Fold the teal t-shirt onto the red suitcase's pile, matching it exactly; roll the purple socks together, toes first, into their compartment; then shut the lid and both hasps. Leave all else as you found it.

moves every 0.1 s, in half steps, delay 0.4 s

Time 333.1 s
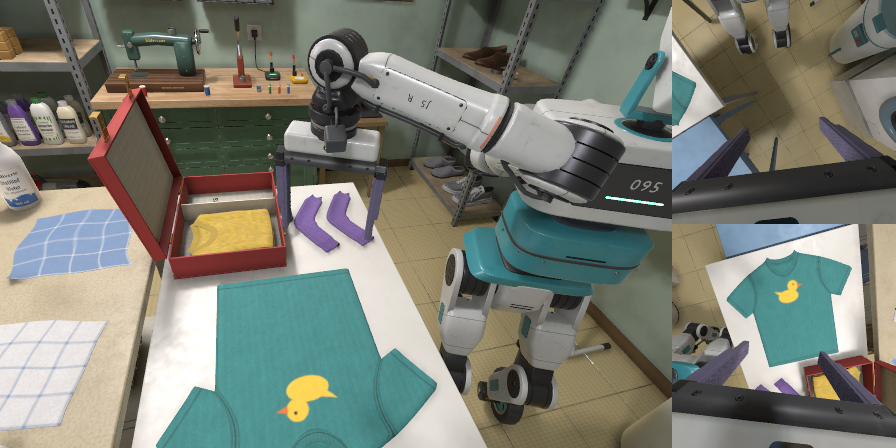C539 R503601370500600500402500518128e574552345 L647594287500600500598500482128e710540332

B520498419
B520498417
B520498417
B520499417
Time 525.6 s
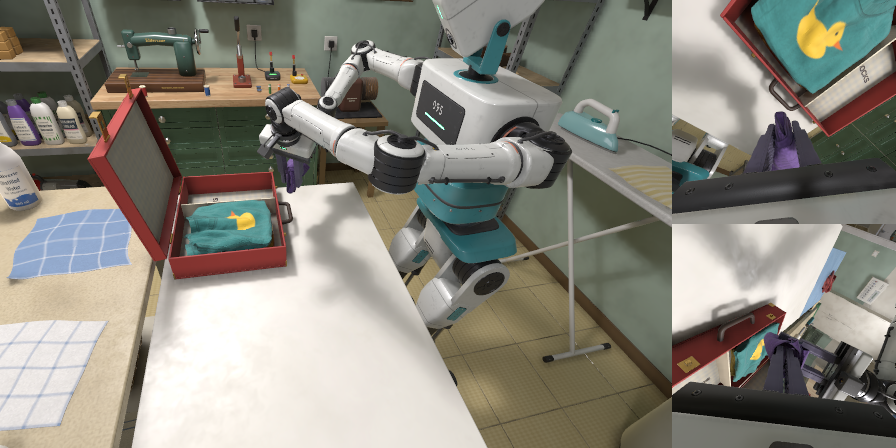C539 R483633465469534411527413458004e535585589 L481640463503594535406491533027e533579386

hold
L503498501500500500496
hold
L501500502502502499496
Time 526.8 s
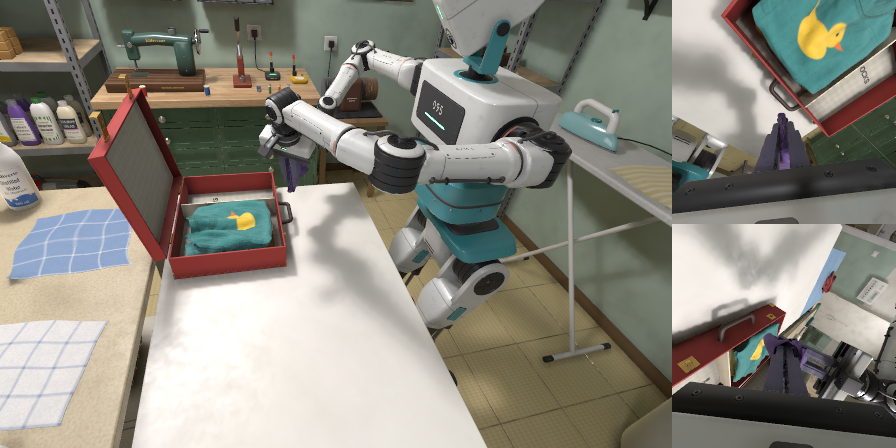C539 R483633466469534411527413458004e536585589 L481640463503594535406491532013e533579386

hold
hold
hold
hold
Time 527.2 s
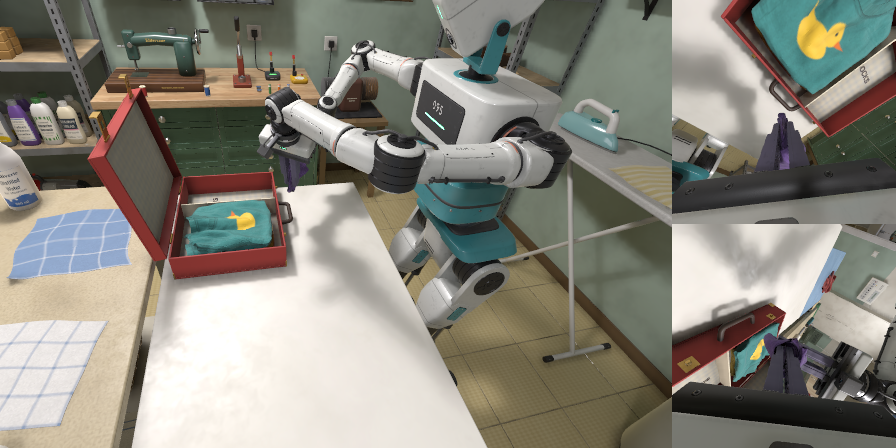C539 R483633466469534411527413458004e536585589 L481640463503594535406491533012e533579386

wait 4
R497500499500500500510
R497500499500500500506
hold
hold
L501500502500502500497
R499500498500502500497
hold
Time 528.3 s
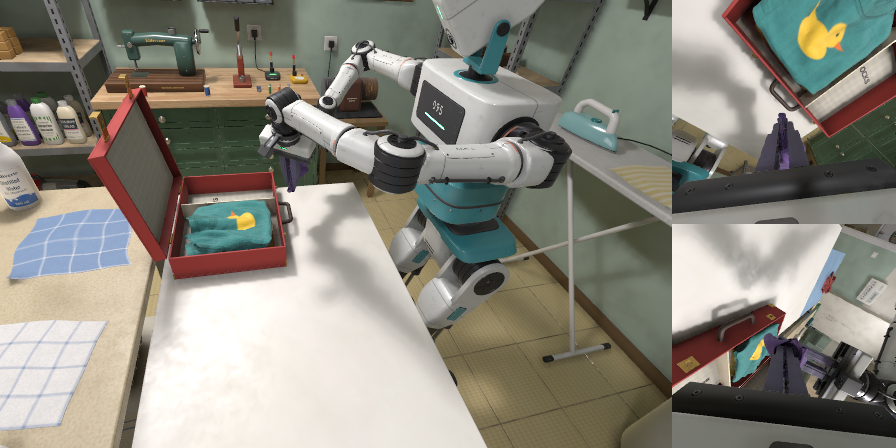C539 R483633466470534411527413458004e536585589 L482640463503594535406491532012e533579386

R499500498500500500505
hold
hold
hold
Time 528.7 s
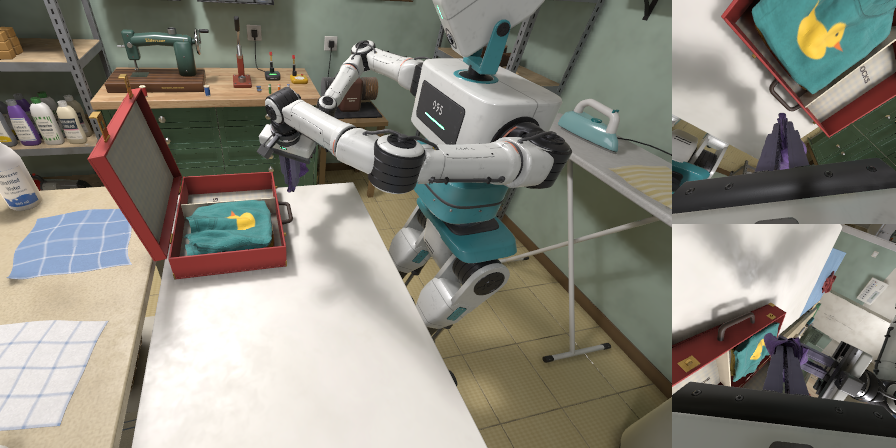C539 R483633466469534411527414458005e536585589 L481640463503594535406491533011e533579386

hold
hold
R500500500
R502498503
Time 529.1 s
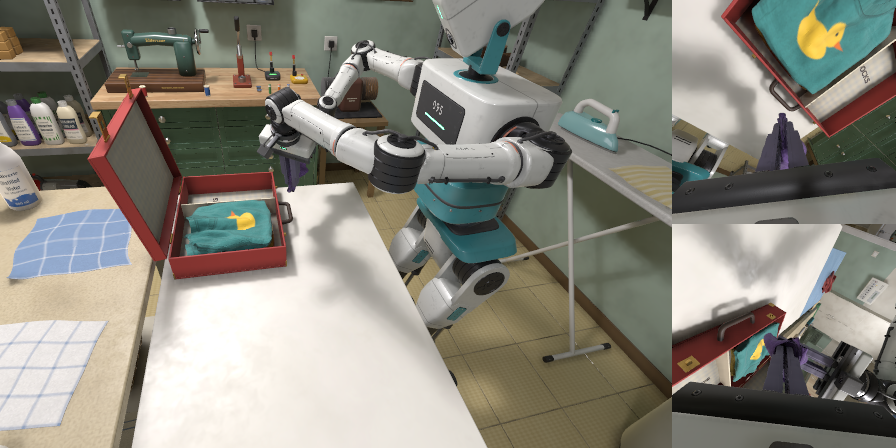C539 R483633466469534411527414458005e536585589 L481640463503594535406491533010e533579386

R503496505
R501496506 L501500502
R501498506
R502498508
R504496507
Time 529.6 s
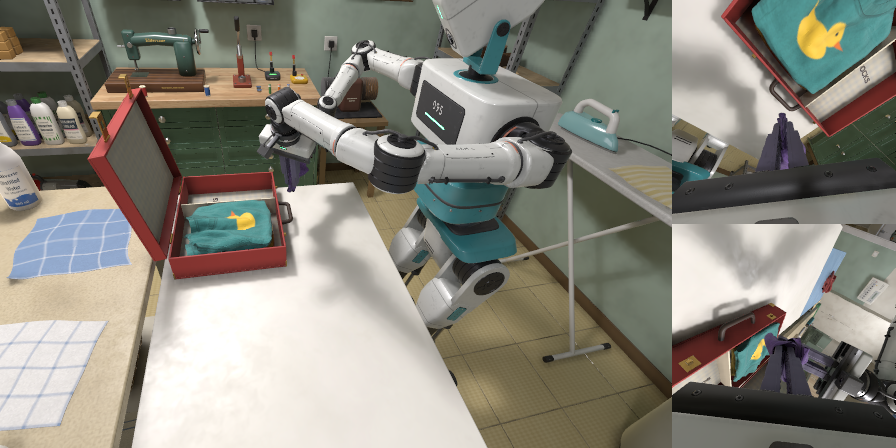C539 R483633466469534411527414457009e536585589 L482640463503594535406491533010e533579386

R504496507
R502498508
R502498508
hold
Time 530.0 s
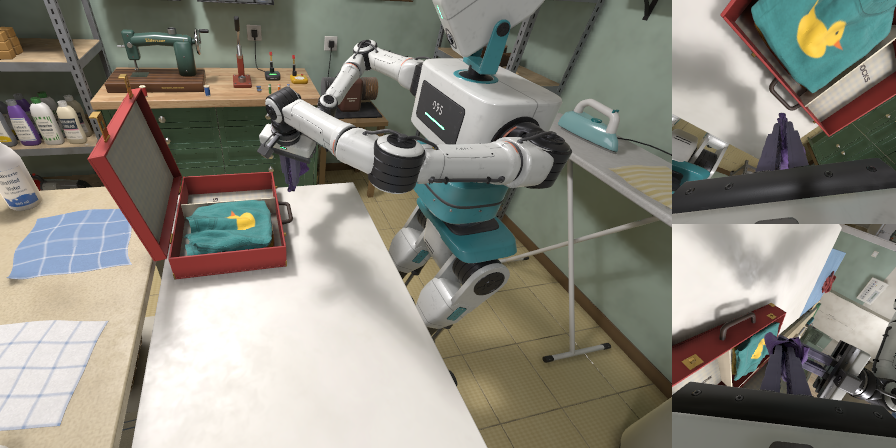C539 R483632468469534411527414458009e538584590 L482640463503594535406491533010e533579387

hold
hold
R503498505
R505496509
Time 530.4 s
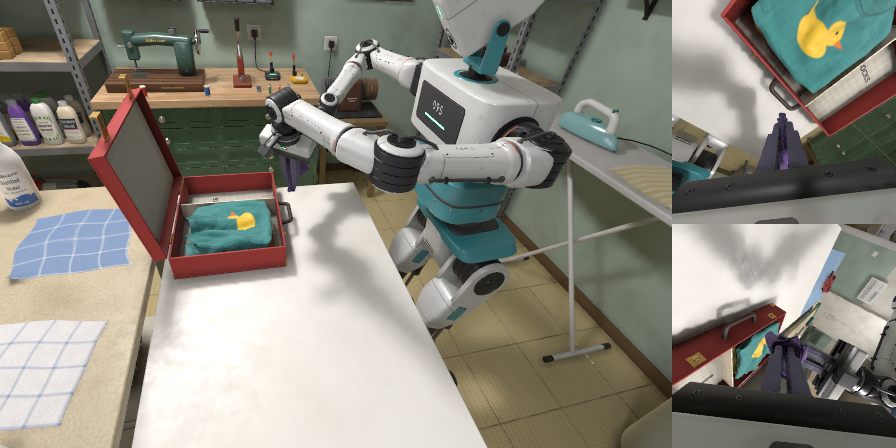C539 R484632469469534411527414457009e540584591 L482640463503594535406491533010e533579387

R504496511
R503496510
R501494511
R504496511
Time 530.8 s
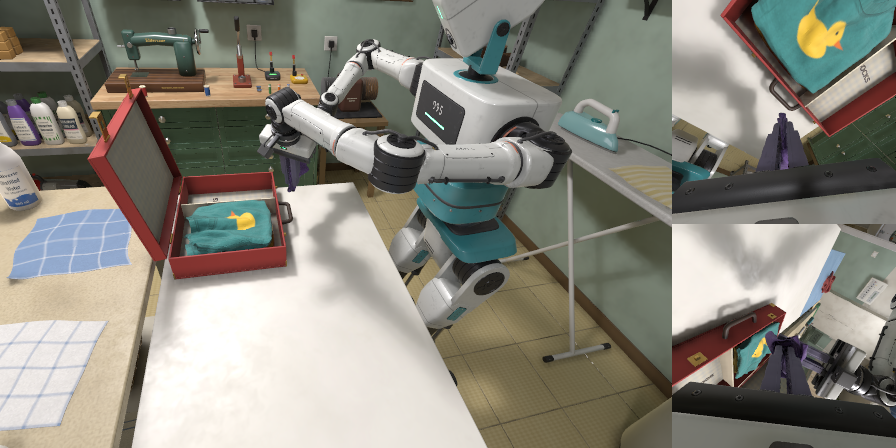C539 R484631470469534411527414457009e540584591 L482640463503594535406491533010e533579386

R504496511
R504496511
R503496510
R503496510
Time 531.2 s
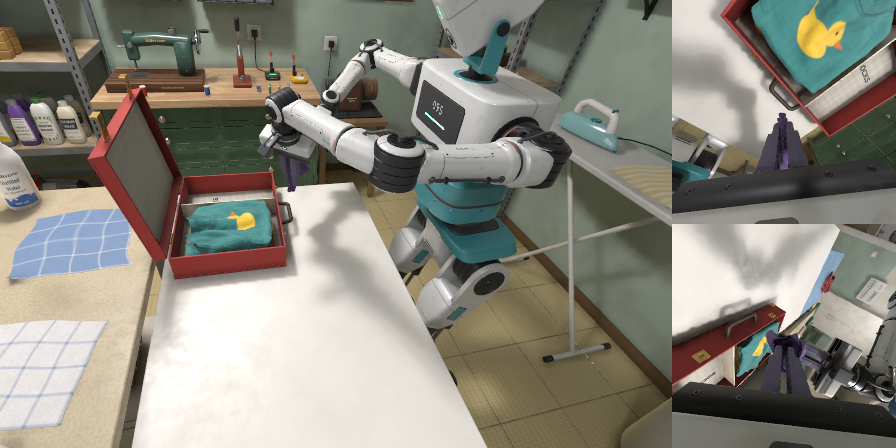C539 R485630472469534411527414458009e543584593 L482640463503594535406491533010e533579386

R503496510
R504496511
R506496510
R505496509
